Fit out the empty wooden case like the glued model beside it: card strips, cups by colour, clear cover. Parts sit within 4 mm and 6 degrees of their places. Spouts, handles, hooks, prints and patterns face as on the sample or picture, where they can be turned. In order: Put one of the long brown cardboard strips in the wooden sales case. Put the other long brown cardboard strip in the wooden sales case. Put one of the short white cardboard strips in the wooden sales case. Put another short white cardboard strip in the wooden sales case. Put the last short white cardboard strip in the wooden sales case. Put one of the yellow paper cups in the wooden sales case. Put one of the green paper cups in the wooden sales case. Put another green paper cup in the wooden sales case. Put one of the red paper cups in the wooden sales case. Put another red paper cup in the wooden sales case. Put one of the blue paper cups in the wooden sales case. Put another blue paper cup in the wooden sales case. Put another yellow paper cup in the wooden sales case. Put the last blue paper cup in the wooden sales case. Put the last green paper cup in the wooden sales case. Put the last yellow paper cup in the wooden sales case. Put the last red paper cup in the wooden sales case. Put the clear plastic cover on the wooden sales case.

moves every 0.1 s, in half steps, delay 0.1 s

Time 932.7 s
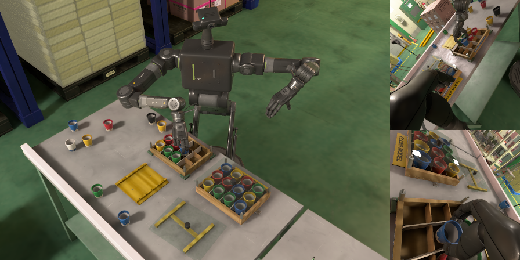C542 R474835593500600501514501401041t515517624i524573625m506572625r490541560l478540555e399796651 L590788603500600500594500534096t515512623i521394624m504394625r487393622l472396602e640772672

R499520503t500499500m500501500
Rt500498500i500502500m500502499e500496500
Rt500498500i500502500m500502499
Rt500497500i500503500m500503500
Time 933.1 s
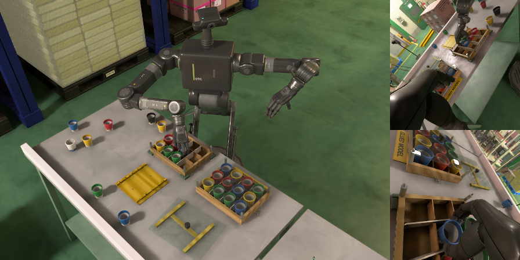C542 R474839594500600501514501401045t515515624i524574625m506574625r490541560l478540555e399799652 L590788603500600500594500534096t515512623i521394624m504394625r487393622l472396602e640772672

Rt500494500i500508500m500509500r500500502l500500502
Rt500497500l501499503
R498486501r500500502l501498503
R496466502r500500502l500499503
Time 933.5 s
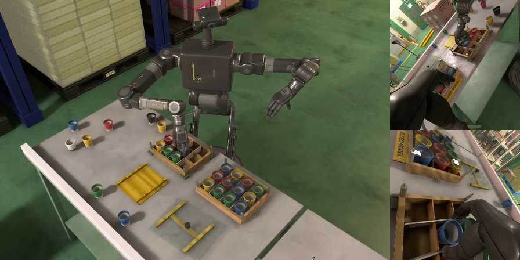C542 R474839594500600501514501401056t515510624i524581625m506582625r490541562l478540556e399798652 L590788603500600500594500534096t515512623i521394624m504394625r487393622l472396602e640772673

R475450509r500500502l500500502
R440446522500498500500r500500502
R404456536
R384468545500496500500r500499501
